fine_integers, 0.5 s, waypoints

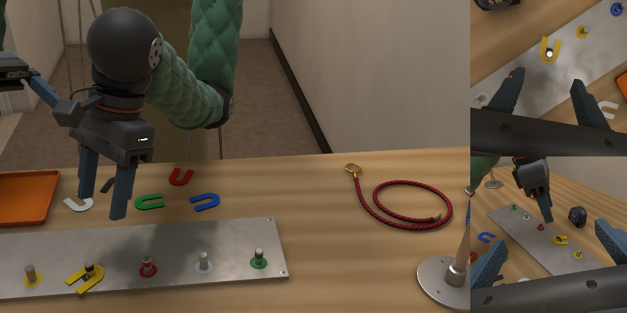R 569 -21 197, 56 78 -28, 82 -49 29, 110. L 676 126 122, 28 -19 -94, -55 -83 0, 58. Camera 1155 351 532, -82 -8 -56, -10 99 1
56930,-2116,19724,-18145,-13237,-16061,11000,67565,12575,12205,28742,-8685,5024,5809

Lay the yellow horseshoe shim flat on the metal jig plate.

56946,-2113,19699,-18148,-13253,-16064,11000,67197,12794,12725,28750,-8682,4973,5809
